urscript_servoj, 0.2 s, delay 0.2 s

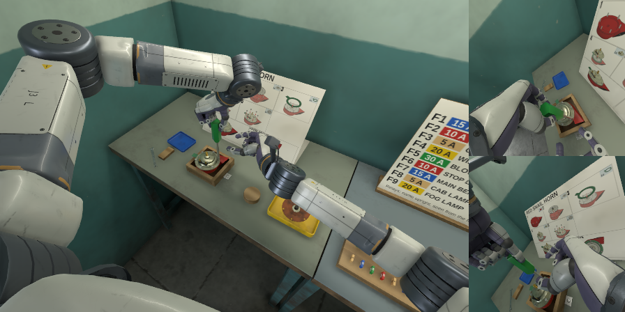R joints 52 8 -79 82 -5 -25 139, 571 229 165, 4 95 -31, 100 -4 0, 29, tips 15 17 124, 15 77 125, 6 44 74, -10 40 66, -21 39 60. L joints 101 40 -111 95 72 -102 136, 572 296 208, 1 -1 -100, -13 -99 1, 11, tips 16 -28 124, 16 -64 125, 7 -45 62, -10 -43 56, -22 -41 51. Torso joints 776. Base. Head 24 48. Camera 122 32 645, 61 27 -74, 41 -91 0
servoj([0.9074, 0.1399, -1.3821, 1.4357, -0.0816, -0.4376, 2.4246]) # right
rq_move(179) # right
set_thumb([0.015, 0.017, 0.124]) # right
set_index([0.015, 0.077, 0.125]) # right
set_middle([0.006, 0.044, 0.074]) # right
set_ring([-0.010, 0.040, 0.066]) # right
set_little([-0.021, 0.039, 0.060]) # right
servoj([1.7635, 0.7040, -1.9364, 1.6648, 1.2523, -1.7783, 2.3741]) # left
rq_move(225) # left
set_thumb([0.016, -0.028, 0.124]) # left
set_index([0.016, -0.064, 0.125]) # left
set_middle([0.007, -0.045, 0.062]) # left
set_ring([-0.010, -0.043, 0.056]) # left
set_little([-0.022, -0.041, 0.051]) # left
set_torso([0.776])
set_base([0.000, 0.000, 0.0000])
set_head([0.4198, 0.8375])

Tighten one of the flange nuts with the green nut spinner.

servoj([0.9072, 0.1394, -1.3821, 1.4342, -0.0818, -0.4367, 2.4247]) # right
rq_move(202) # right
set_thumb([0.015, 0.021, 0.124]) # right
set_index([0.016, 0.071, 0.125]) # right
set_little([-0.021, 0.039, 0.059]) # right
servoj([1.8259, 0.9026, -1.9984, 1.8974, 1.0084, -1.4132, 1.8080]) # left
rq_move(255) # left
set_thumb([0.017, -0.041, 0.120]) # left
set_index([0.017, -0.051, 0.121]) # left
set_ring([-0.010, -0.043, 0.055]) # left
set_little([-0.021, -0.041, 0.052]) # left
set_base([0.000, 0.000, -0.0004])
set_head([0.4180, 0.8374])
